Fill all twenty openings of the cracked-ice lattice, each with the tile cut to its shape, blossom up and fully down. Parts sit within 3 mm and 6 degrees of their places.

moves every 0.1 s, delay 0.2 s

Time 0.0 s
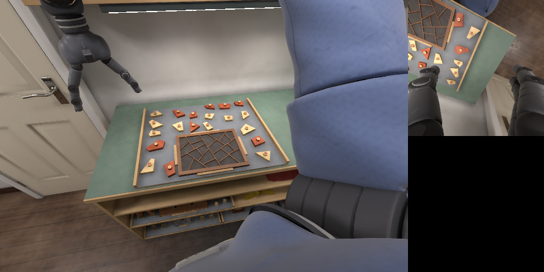C547 R426575360500600499414499448152t500408677i515590678m485590678e534467367

R500499498
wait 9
B499503495
B496512482
R499498498 B493523465
B491534450
B489542439
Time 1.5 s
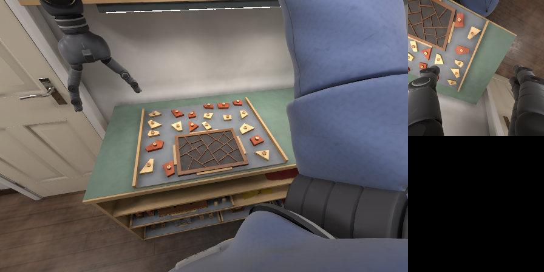C547 R425575360500600499414499448152t500408677i515590678m485590678e535467364

B487546432
B487546431
B488543436
B490536446
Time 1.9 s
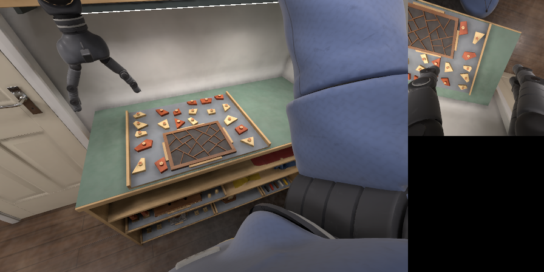C547 R425575360500600499414500448152t500408677i515590678m485590678e536467365

B493526461
B496515479
hold
hold
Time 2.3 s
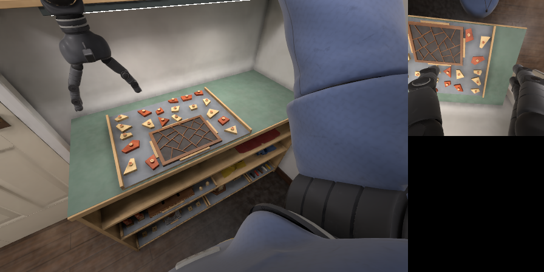C547 R426575361500600499414499448152t500408677i515590678m485590678e535467368

hold
hold
hold
hold
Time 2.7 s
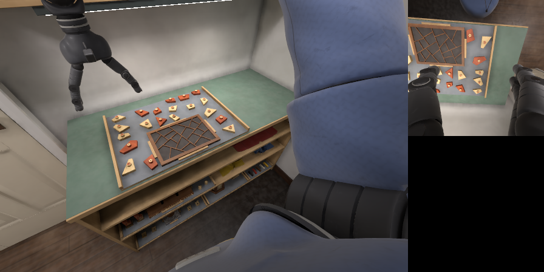C547 R426575360500600499414499448152t500408677i515590678m485590678e534467367

hold
hold
R505501501t500505500i500495500m500495500
R513503503t500512500i500488500m500488500
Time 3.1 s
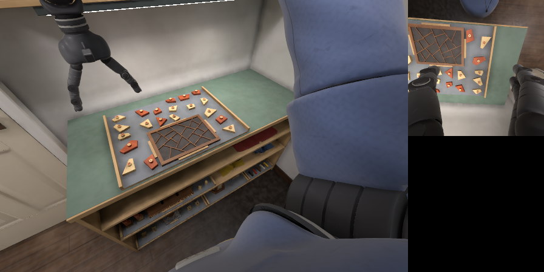C547 R426575360500600499414500448152t500408677i515590678m485590678e534467367

R525506508
R537510513t500510499i500490499m500490499e535508510
R547514517t500508499i500489499m500489499e544510511
R553515519t500507500i500489500m500489500e549513511
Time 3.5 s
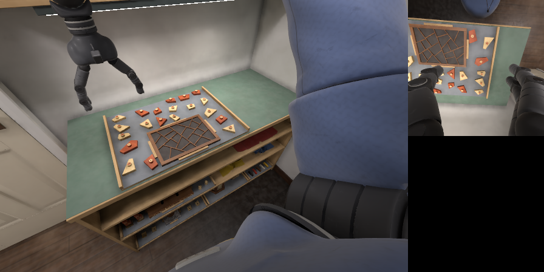C547 R433577363500600499414499448137t500419677i515579678m485579678e544469370

R554515520501501500500t500506500i500488500m500488500e551515509
R554516521t500506500i500487500m500487500e551516507
R553515519t500507500i500488500m500488500e550517505
R550514518t500508500i500488500m500488500e546517504
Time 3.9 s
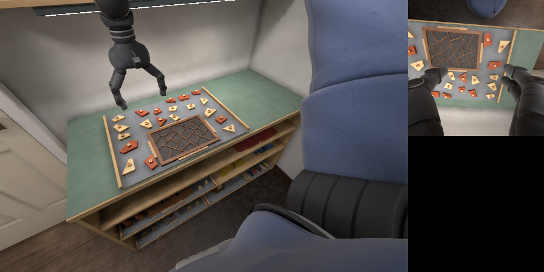C547 R454584372499600500414499449115t500428677i515566678m485566678e565475374

R541512514t500508500i500488500m500488500e537515502
R529509510t500509500i500488497m500488497e526511501
R517505505t500509500i500488492m500488492
R508501502t500510500i500487485m500487485
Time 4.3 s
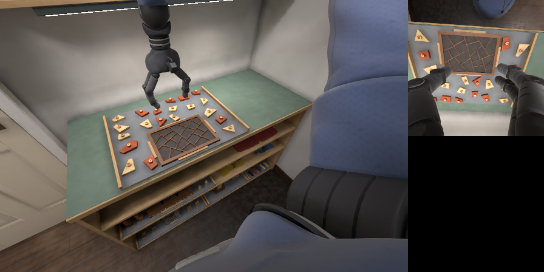C547 R473590379499600500414499449092t500437677i515551678m485551678e582480374

Rt500510500i500488485m500488485
Rt500510497i500489490m500489490
R500498499t500512490i500490495m500490495
Rt500512486i500491499m500491499
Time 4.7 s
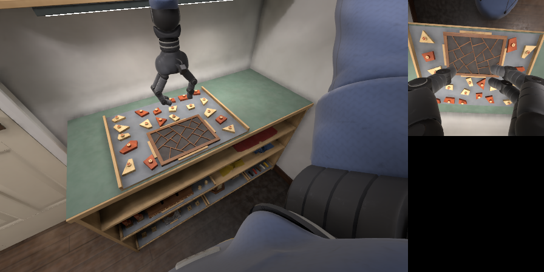C547 R477592381499600500414499449063t500448677i515534663m485534663e584481374

Rt500512485i500494499m500494499
Rt500510490i500495500m500495500
Rt500508495i500496500m500496500
Rt500506499
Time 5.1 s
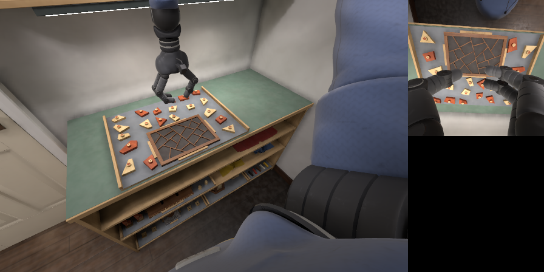C547 R477591381500600500414500449038t500464661i515525660m485525660e584481374

Rt500506500
Rt500507500
Rt500503499
Rt500505498i500496498m500496498
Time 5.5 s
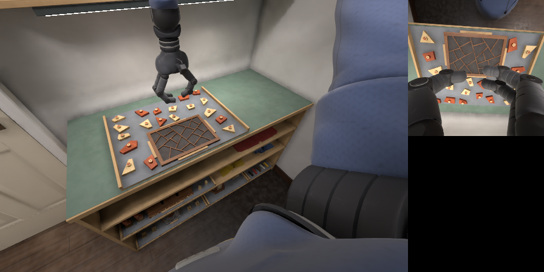C547 R477591381500600500414500449027t500472659i515522660m485522660e584481374

R499498498t500500499i500499500m500499500
R499498497t500503499i500497499m500497499
Rt500499501i500501501m500501501
Rt500501502
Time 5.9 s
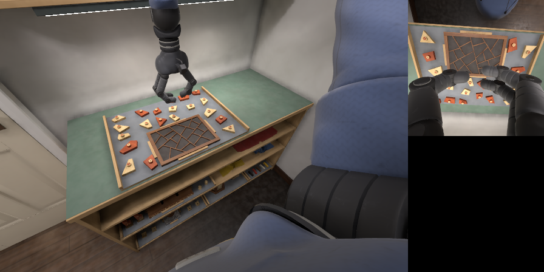C547 R477591381500600500414500449021t500476657i515520659m485520659e584481374

R500498498i500502501m500502501
hold
R498500498t500497500i500505500m500505500
R493503499
R485508499500499499500
